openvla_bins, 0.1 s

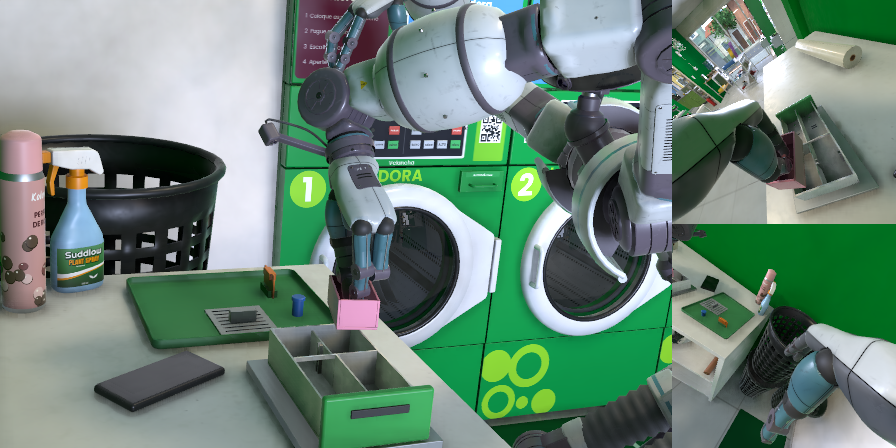R 68 -303 1795, -7 96 29, -92 5 -40, 119, tips 21 -14 152, 30 130 154, 6 130 155. L 24 85 1205, -5 97 24, -45 -24 86, 0, tips 20 -46 153, 24 -70 155, 9 -55 79. Camera 550, 7 -96 -28

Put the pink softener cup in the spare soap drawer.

128 128 128 128 128 128 255 128 128 128 128 128 128 128 128 128 127 130 129 128 128 128 0 128 128 128 128 128 128 128 128 128
